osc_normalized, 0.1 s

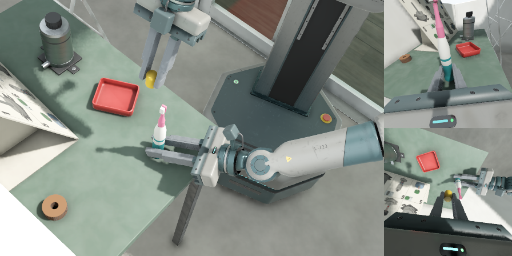R 616 -316 225, 33 -6 -94, 18 98 0, 24. L 653 -281 30, 4 -93 -36, -100 -5 0, 26. Camera 1134 -122 933, -53 -9 -84, -37 92 13

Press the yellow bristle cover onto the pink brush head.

[0.037, 0.048, -0.003, 0.001, 0.002, 0.013, 0.99, 0.000, 0.000, 0.000, 0.000, 0.000, 0.000, 1.00]
